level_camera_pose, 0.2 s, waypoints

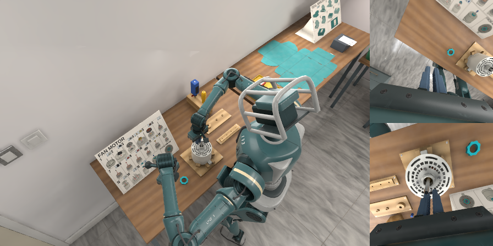R 25 1218 728, 0 100 0, -76 0 -65, 8. L -109 1068 429, 0 100 0, 47 0 88, 9. Base. Camera 2147, -3 82 58, 100 4 0
R506804432500600500424500435008 L473767357500600500547500588009 B500500500

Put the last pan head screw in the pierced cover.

R506805432500600500424500435000
